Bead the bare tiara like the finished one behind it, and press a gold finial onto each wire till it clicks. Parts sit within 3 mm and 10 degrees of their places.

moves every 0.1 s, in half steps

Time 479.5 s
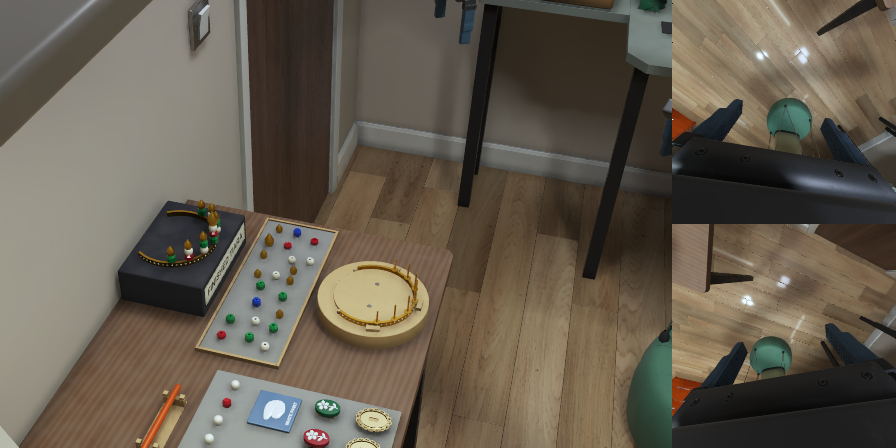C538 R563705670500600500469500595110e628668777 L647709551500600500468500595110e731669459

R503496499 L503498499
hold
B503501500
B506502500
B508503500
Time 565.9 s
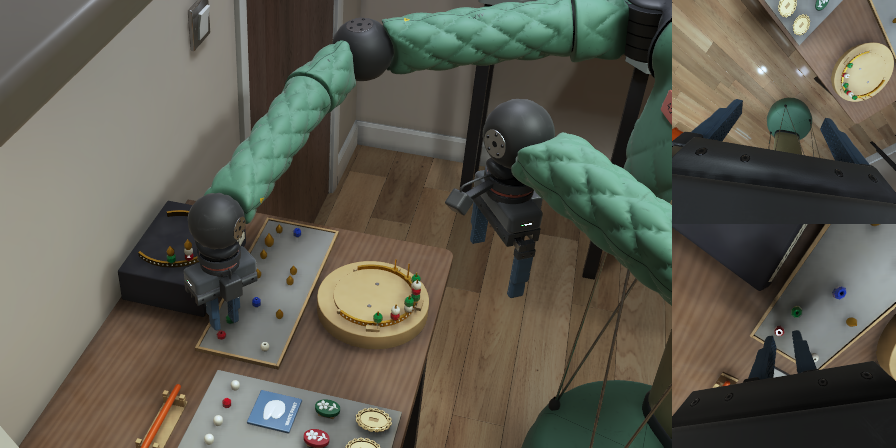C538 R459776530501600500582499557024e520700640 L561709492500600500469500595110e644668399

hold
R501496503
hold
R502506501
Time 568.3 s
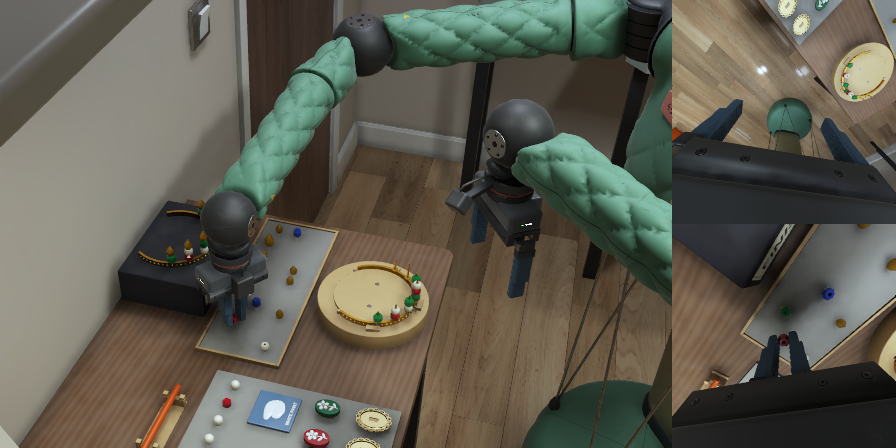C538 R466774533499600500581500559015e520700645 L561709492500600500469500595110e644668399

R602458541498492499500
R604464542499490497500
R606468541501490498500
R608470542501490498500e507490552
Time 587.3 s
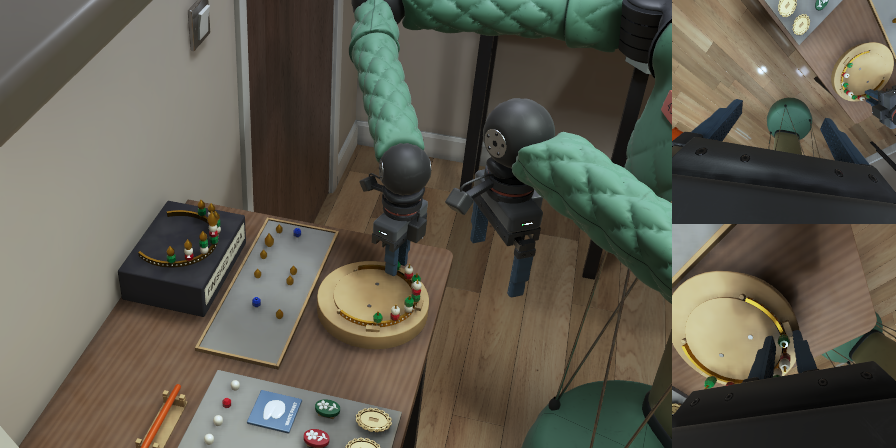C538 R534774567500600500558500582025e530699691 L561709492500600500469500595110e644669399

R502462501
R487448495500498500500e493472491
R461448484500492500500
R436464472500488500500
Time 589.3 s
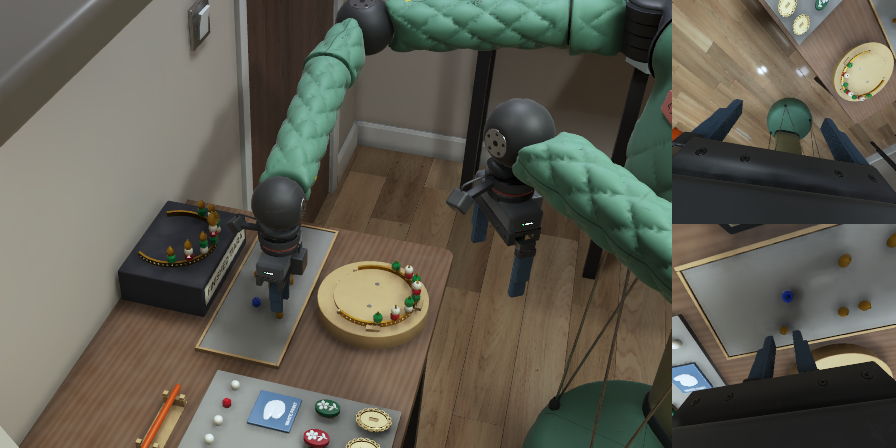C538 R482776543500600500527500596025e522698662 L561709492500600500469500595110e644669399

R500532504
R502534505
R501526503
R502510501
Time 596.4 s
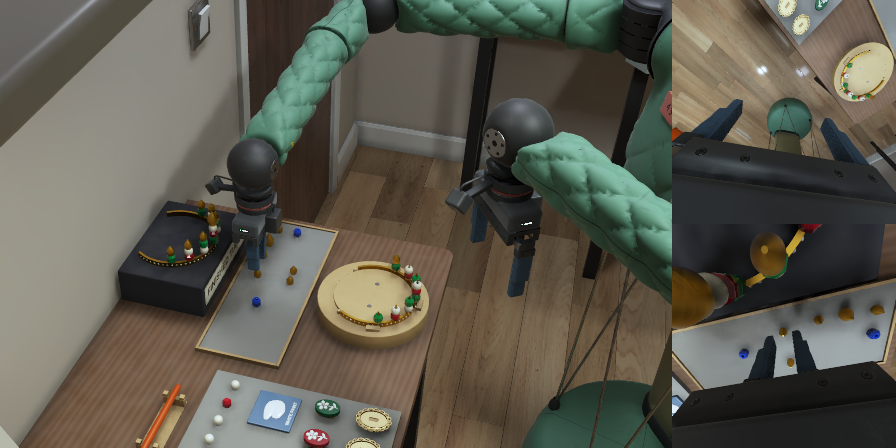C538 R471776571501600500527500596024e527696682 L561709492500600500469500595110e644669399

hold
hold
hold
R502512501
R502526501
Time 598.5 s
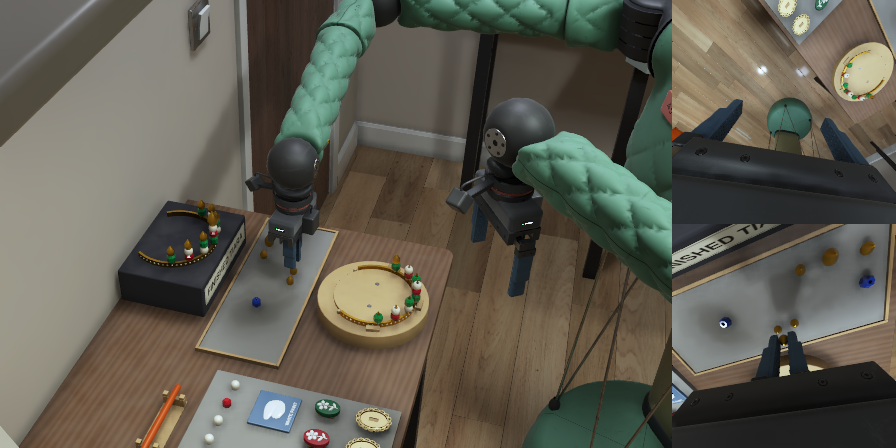C538 R487774568499600500536500593012e528694687 L561708492500600500469500595110e644669399

R611456487499518497500
R613460488501518498500
R616464487500518500500
R616468487500518500500e497496492
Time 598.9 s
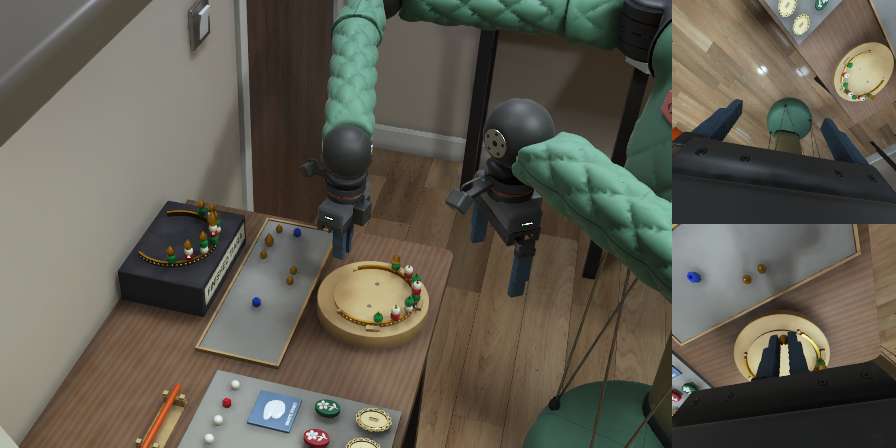C538 R512764565499600500549500587012e529693689 L561709492500600500469500595110e644669399

R618476486501520498500e493496484
R616484487501518498500
R595498489501514498500
R575506492498512499500
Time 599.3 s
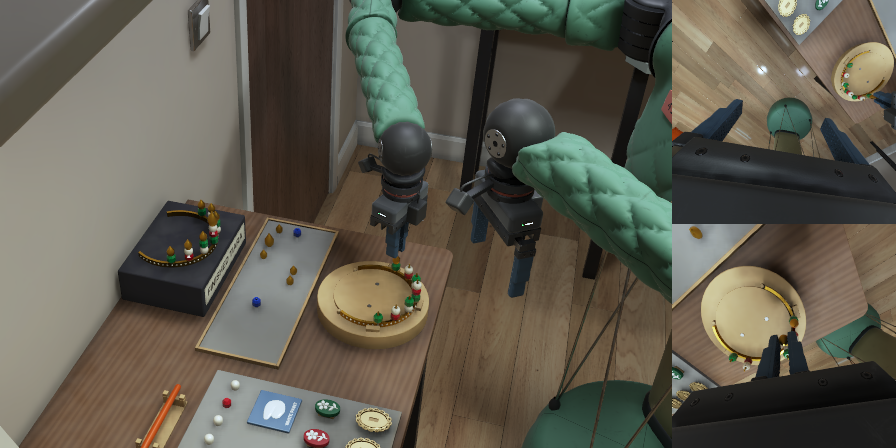C538 R535761562500600500559500581012e528692687 L561709492500600500469500595110e644669399

R538506496
hold
hold
R501498503
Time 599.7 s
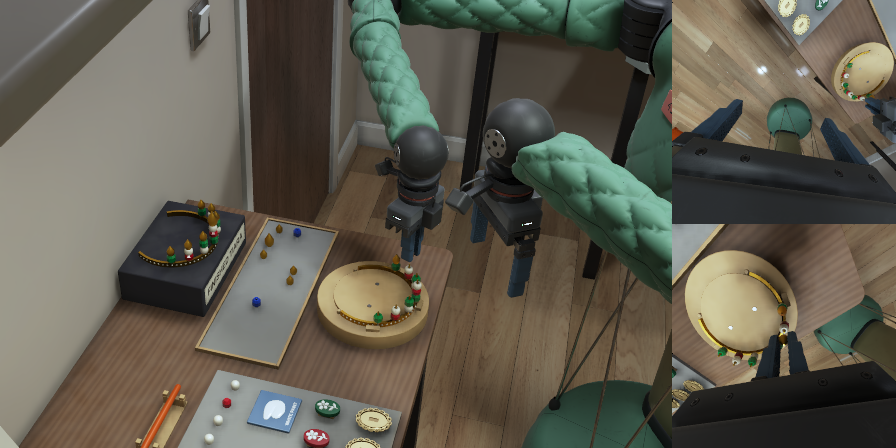C538 R540762561500600500562500579012e528694686 L561709492500600500469500595110e644669399

R501500503
R504508502
R504516502
R504520502
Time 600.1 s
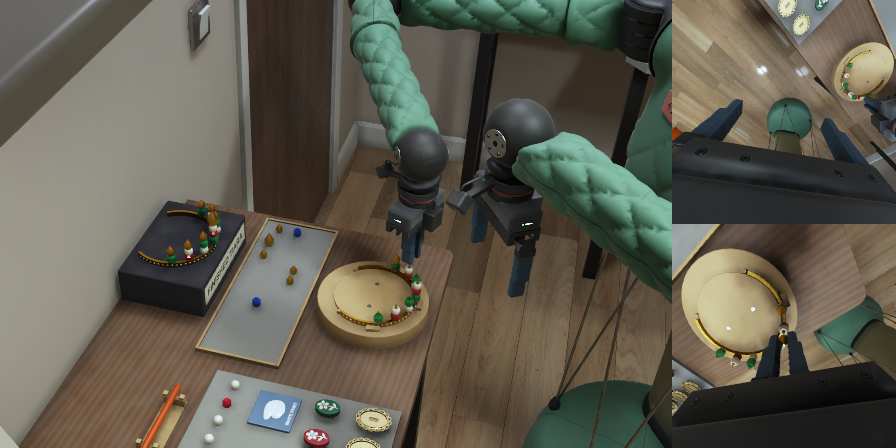C538 R540764561500600500561500579012e528695686 L561709492500600500469500595110e644669399

R501520503
R501516503
R501516503
R501516503
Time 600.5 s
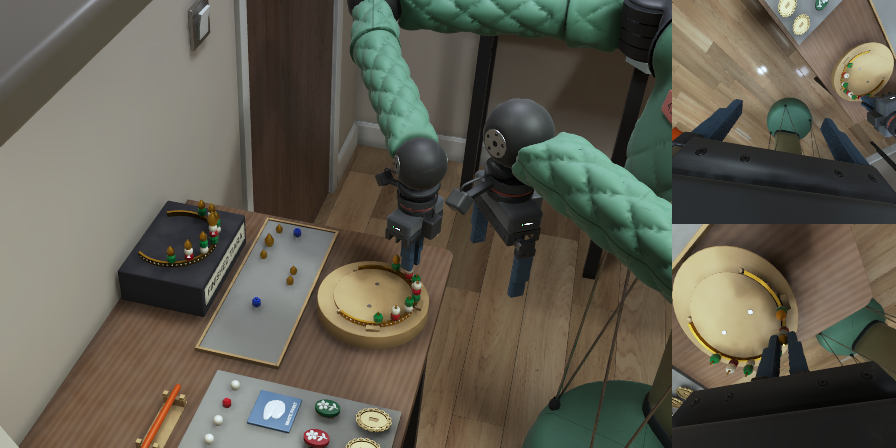C538 R540768561500600500561500579012e528697686 L561709492500600500469500595110e644669399

R501520503
hold
R501518503
hold
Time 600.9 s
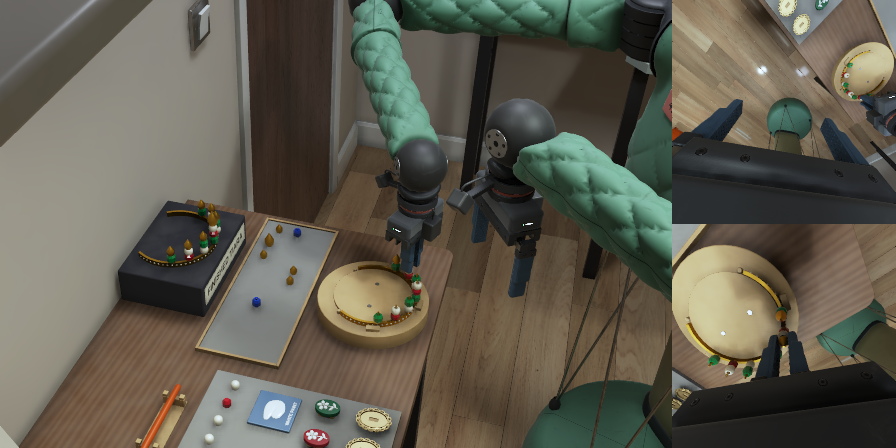C538 R540769561500600500561501579013e528697686 L561709492500600500469500595110e644669399

hold
R501504503
R501498503
R501494503
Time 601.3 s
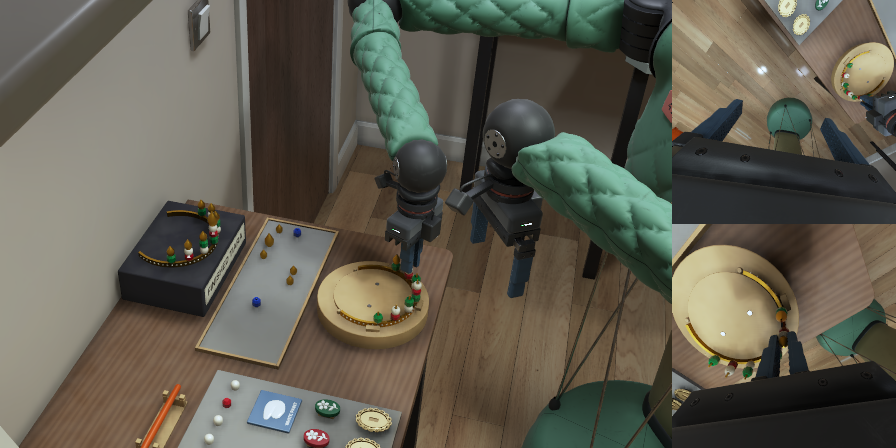C538 R540769561500600500561500579012e528698686 L561709492500600500469500595110e644669399

R501490503
hold
hold
hold
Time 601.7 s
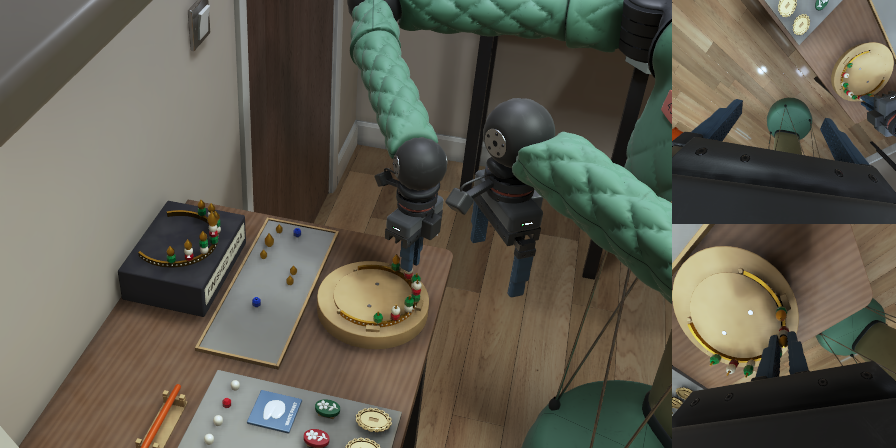C538 R540768561500600500561500579012e528697686 L561708492500600500469500595110e644669399

hold
R501494503
R502492501
R502498501
R504508502500500500512e497502490
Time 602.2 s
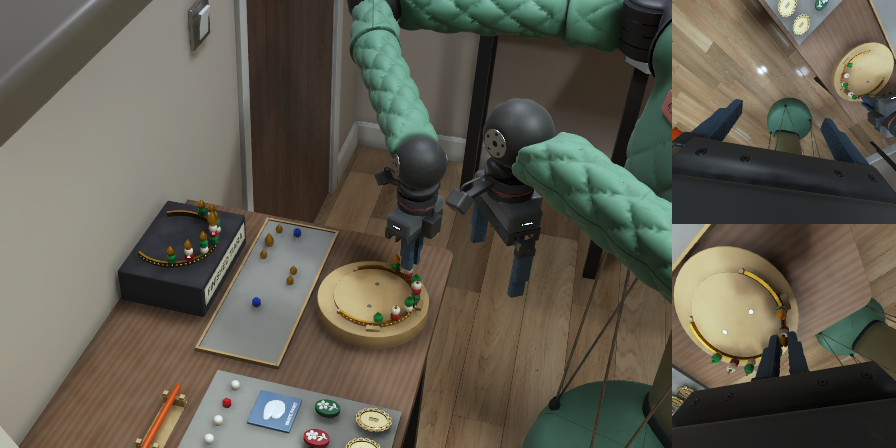C538 R540767561500600500561500579012e528697686 L561709492500600500469500595110e644669399

hold
hold
R501498503
R501496503
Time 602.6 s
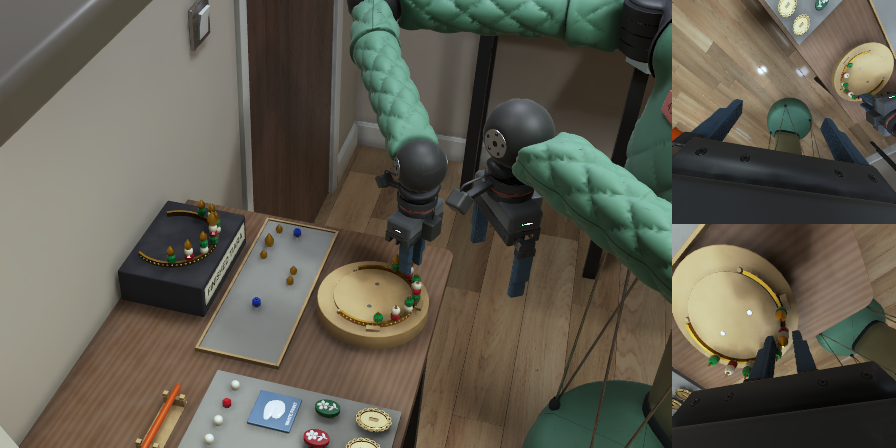C538 R540769561500600500561500579024e528696686 L561709492500600500469500595110e644669399

R501486503
R501472503
R499466502
R499470502
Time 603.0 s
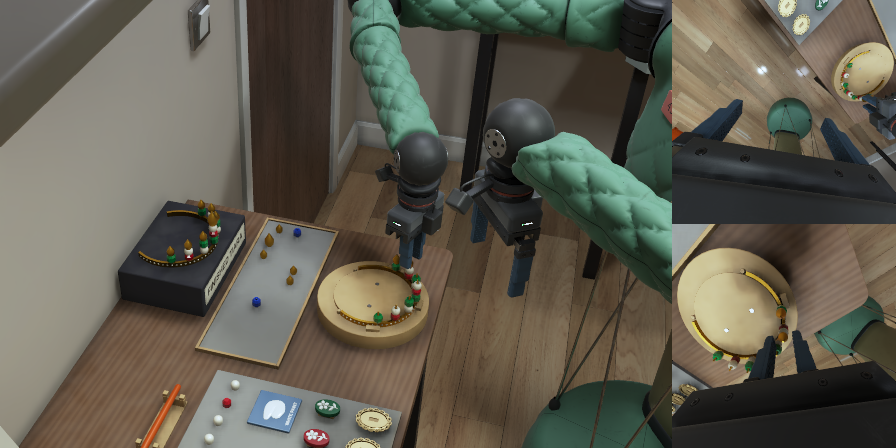C538 R540765561500600500561500579024e528695686 L561709492500600500469500595110e644669399

R501482503
hold
hold
R501498503500500500476
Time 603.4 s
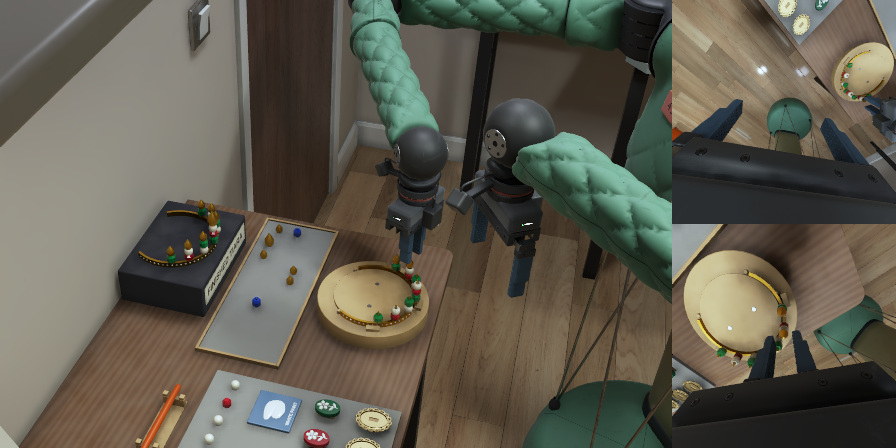C538 R540763561500600500561500579024e528694686 L561709492500600500469500595110e644669399

hold
hold
hold
hold
R501504503
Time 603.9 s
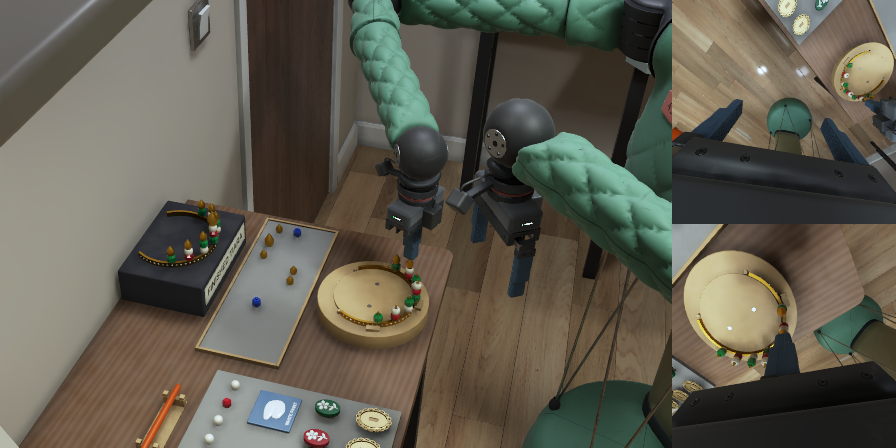C538 R540763561500600500561500579000e528694686 L561709492500600500469500595110e644669399

R501510503
R502516501
R502518501
R501524503
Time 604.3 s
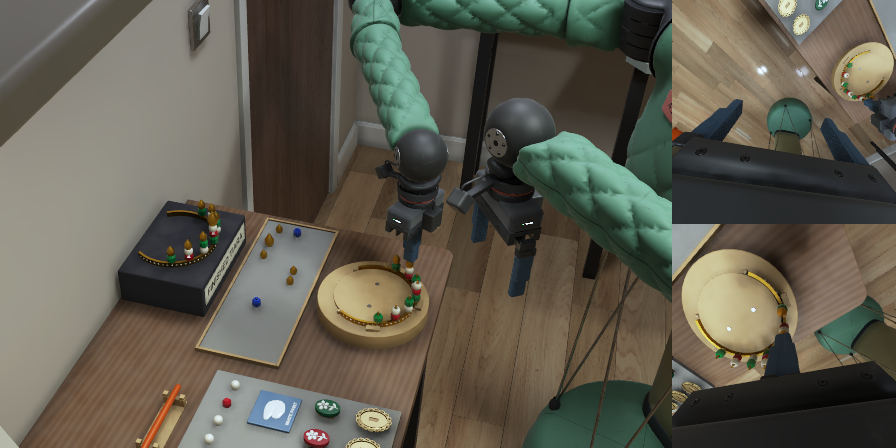C538 R540764561500600499561501579000e528694686 L561708492500600500469500595110e644669399

R501530503
hold
R500528504
R500516504
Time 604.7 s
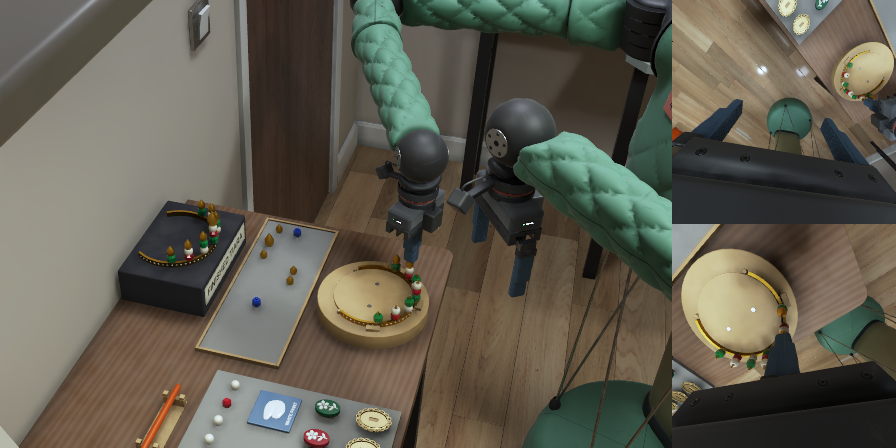C538 R540764561499600499561501579000e528695686 L561709492500600500469500595110e644669399

R500502504
R501494503
R501488503500502500525
hold
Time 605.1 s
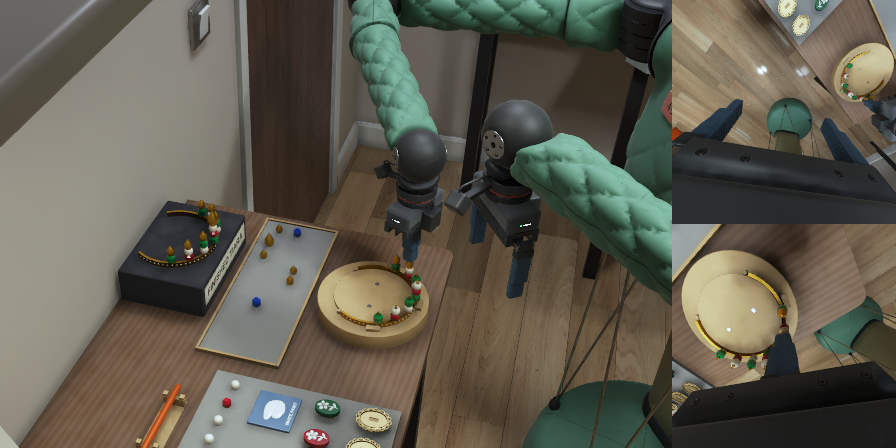C538 R539763561500600500562500579000e528695686 L561709492500600500469500595110e644669399

hold
hold
R502496501
hold
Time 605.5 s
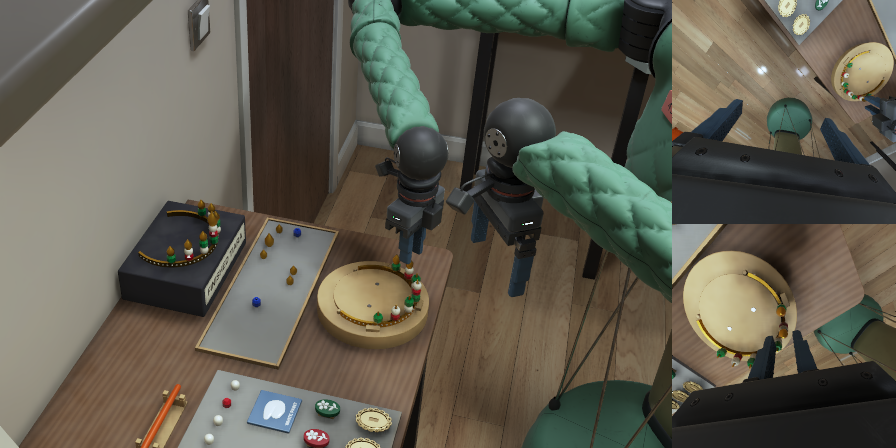C538 R540763561500600500562500578025e528694686 L561708492500600500469500595110e644669399

R502500501
R501514503
R501526503
R501526503
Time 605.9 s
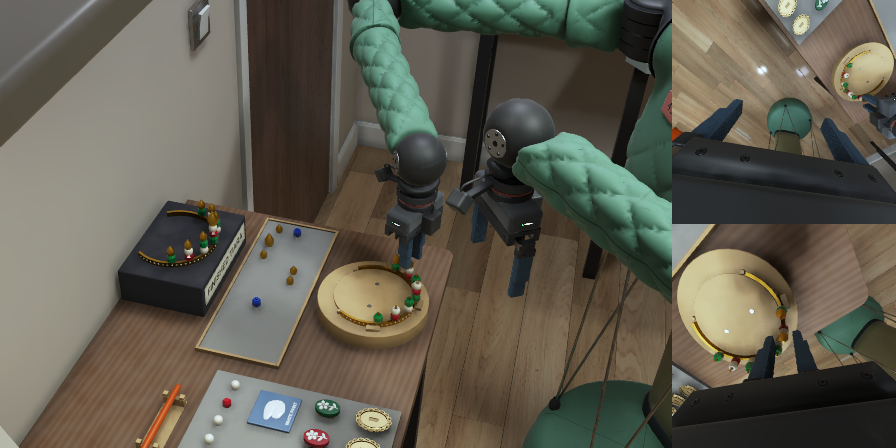C538 R540766561500600500562500578025e528696686 L561709492500600500469500595110e644669399

R501516503
hold
hold
R502498501500500500475
hold
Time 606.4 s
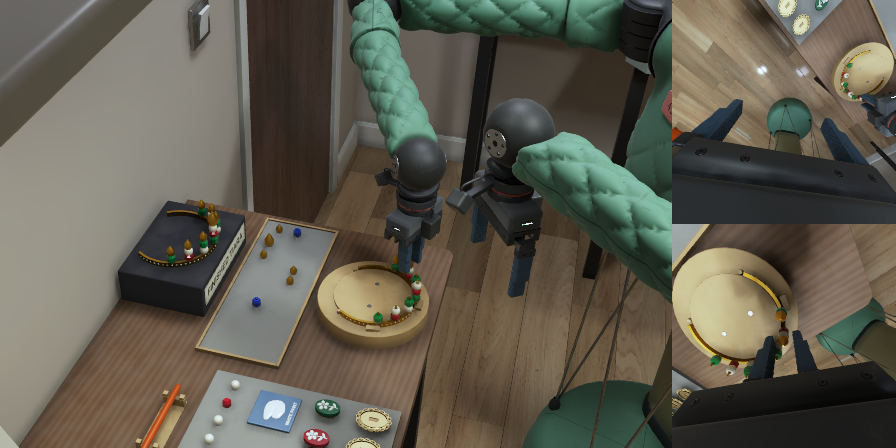C538 R540768561500600500562500578025e528697686 L561709492500600500469500595110e644669399

hold
hold
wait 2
R501494503
R500490504
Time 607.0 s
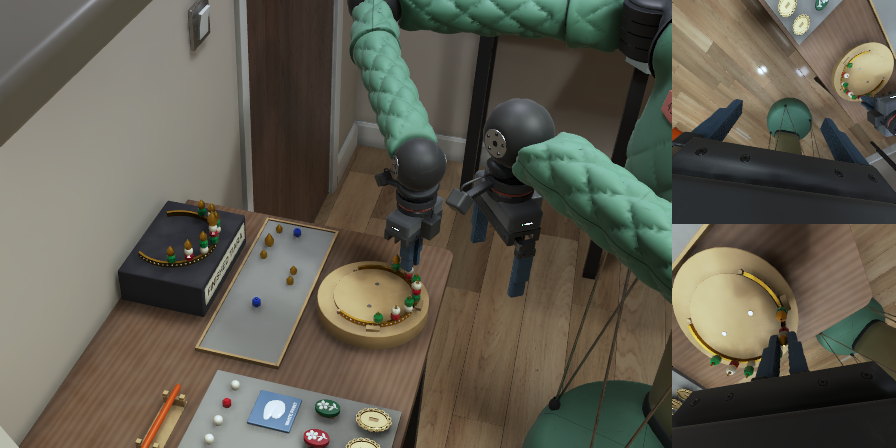C538 R540768561500600500562500578012e528697686 L561709492500600500469500595110e644669399

hold
hold
hold
R504498502e497498490
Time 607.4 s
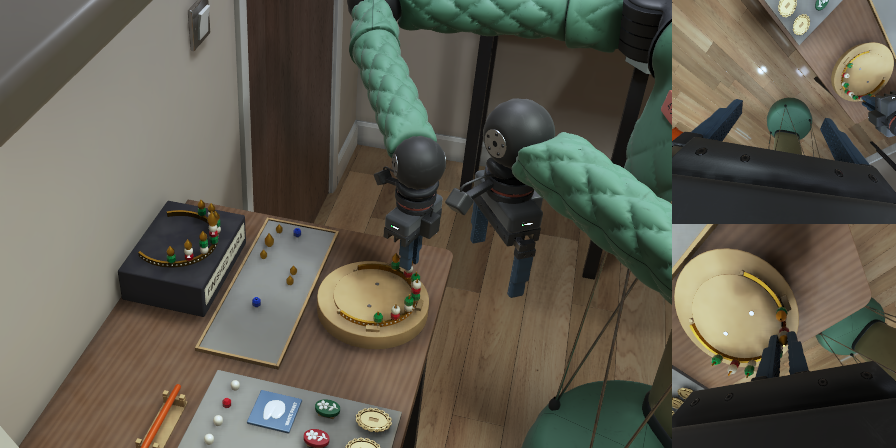C538 R539767561500600500562500578012e528697686 L561709492500600500469500595110e644669399

R504502502500500500512
hold
hold
hold
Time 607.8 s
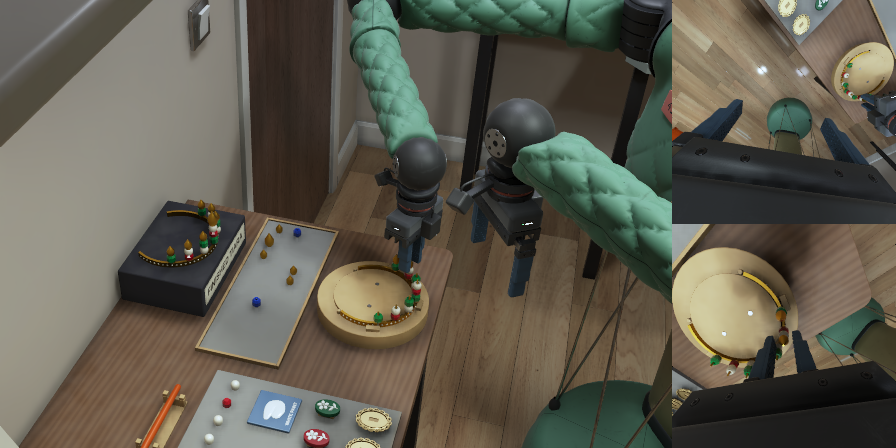C538 R540768561500600500562500578024e528696686 L561709492500600500469500595110e644669399

R501494503
R502476501
R497456501
R475450503500506500500
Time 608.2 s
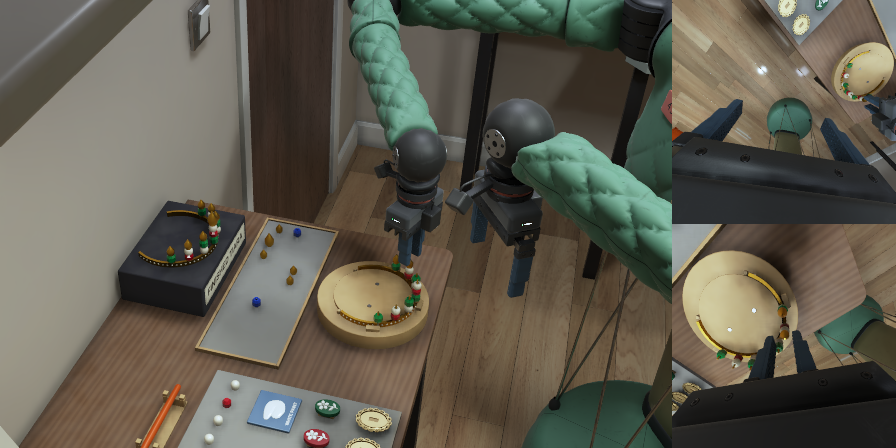C538 R539762561500600500562500578024e528694686 L561709492500600500469500595110e644669399

R449464507500514500500
R420486511500524500500
R405508511500528500500
R399522511500528500500e500508500
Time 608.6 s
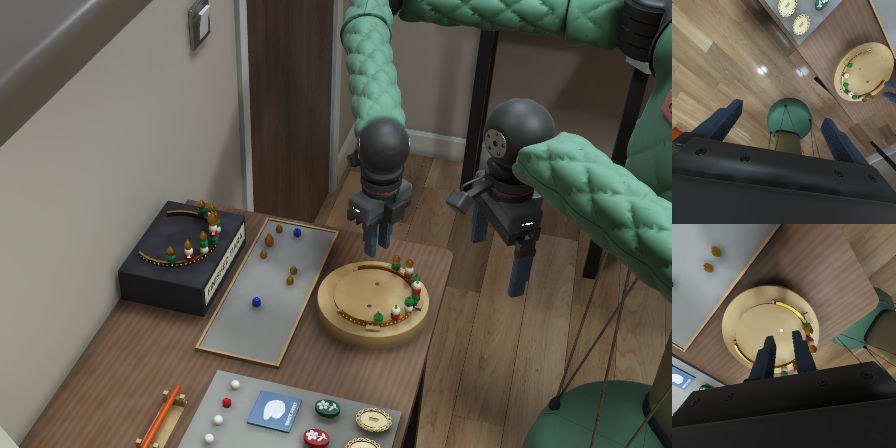C538 R522761563501600500574499567024e528693688 L561709492500600500469500595110e644669399

R399530510499528502500
R399534510499528502500
R403540510499528502500
R403540510499528502500
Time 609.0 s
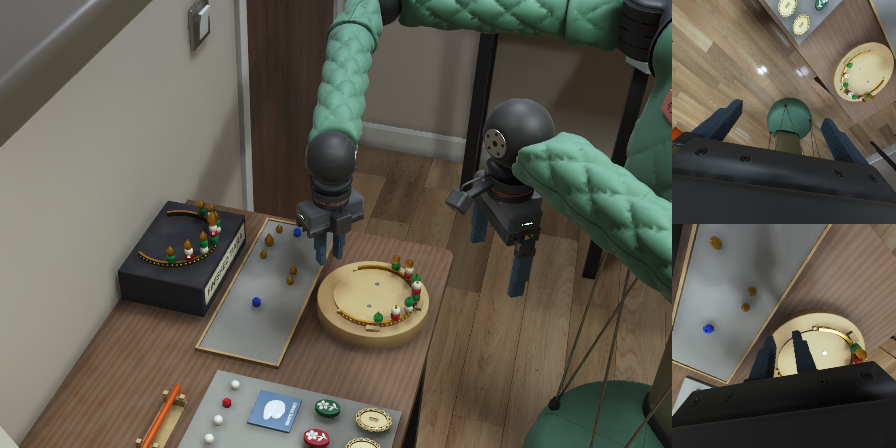C538 R501769564501600500586500551024e528695687 L561709492500600500469500595110e644669399

R407540510499528502500
R423536508502522501500
R444528505502516501500
R471512503499508502500
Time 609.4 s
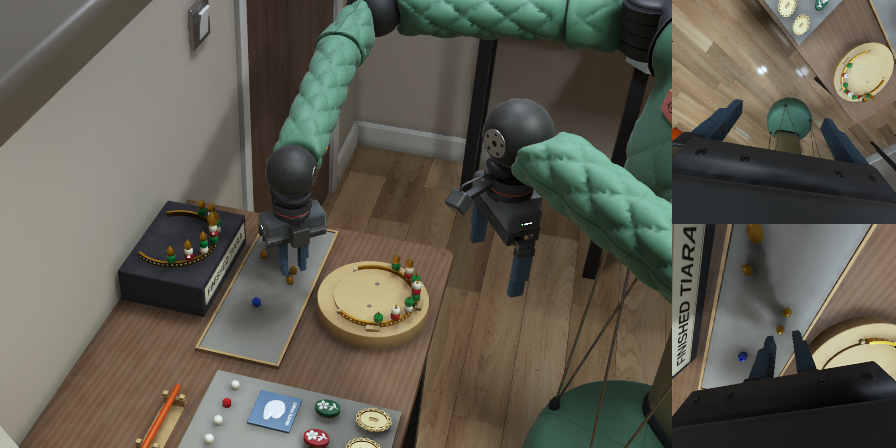C538 R486776566501600501593499538024e527699684 L561709492500600500469500595110e644669399

R492502503
hold
hold
hold
hold
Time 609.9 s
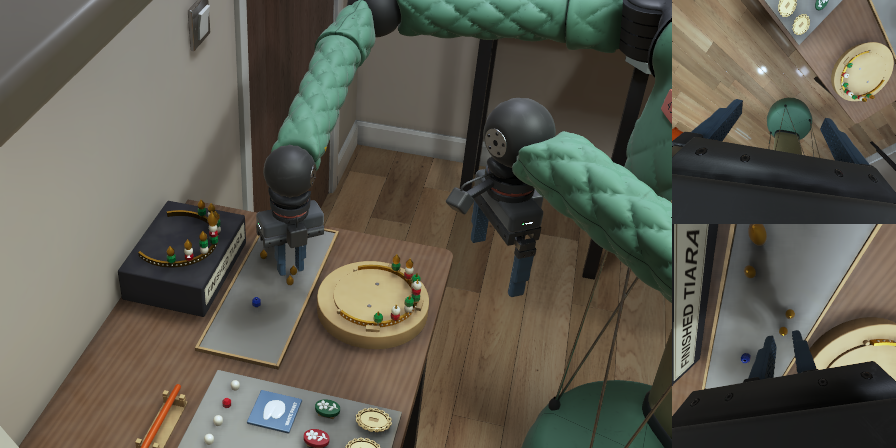C538 R486776566500600500593500537024e528700684 L561709492500600500469500595110e644669399

R500512500e495504485
R499526502
R501532503
R502528501
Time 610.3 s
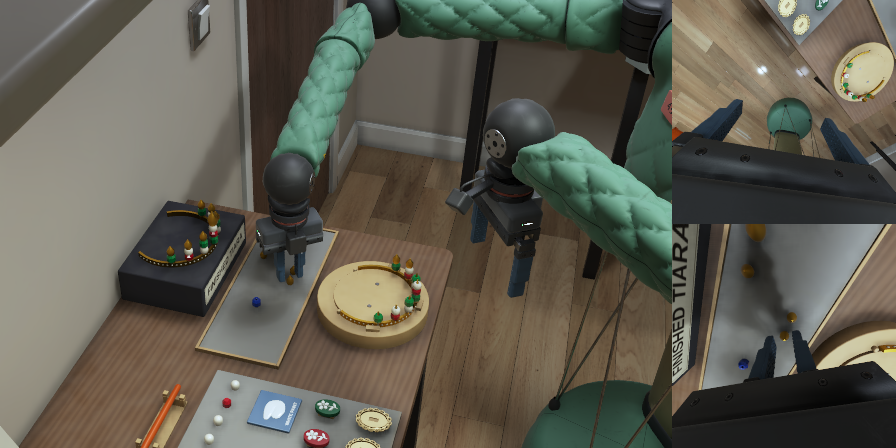C538 R486781566500600500593500537024e527701683 L561709492500600500469500595110e644669399

R502518501
R501506503
R501498503
R502498501500500500476
